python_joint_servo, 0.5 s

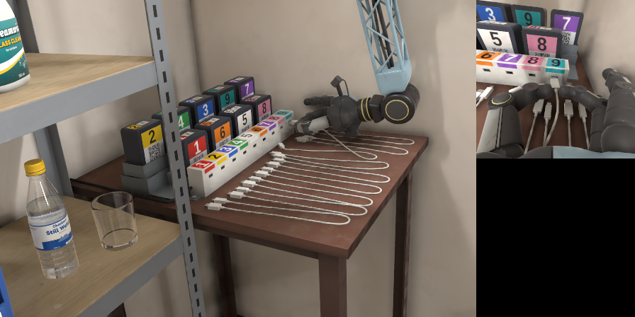R joints 39 94 -14 91 -35 -87 96, 640 -427 42, 96 -8 -26, -7 -100 4, 9, tips 0 -17 157, 30 95 176, 0 15 160, -30 92 177. Torso joints 821. Base. Camera 191 823 484, 43 -82 -37, -90 -43 -9
arm.servo_j([0.677, 1.643, -0.239, 1.583, -0.616, -1.510, 1.680])
arm.gripper.move(0.009)
arm.move_thumb(0.000, -0.017, 0.157)
arm.move_index(0.030, 0.095, 0.176)
arm.move_middle(0.000, 0.015, 0.160)
arm.move_ring(-0.030, 0.092, 0.177)
torso.move(0.821)
base.move(0.000, 0.000, 0.000)

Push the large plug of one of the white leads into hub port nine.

arm.servo_j([0.668, 1.642, -0.229, 1.556, -0.610, -1.485, 1.687])
arm.gripper.move(0.000)
arm.move_thumb(0.000, 0.000, 0.148)
arm.move_index(0.030, 0.094, 0.176)
arm.move_middle(0.000, -0.012, 0.143)
arm.move_ring(-0.030, 0.094, 0.176)
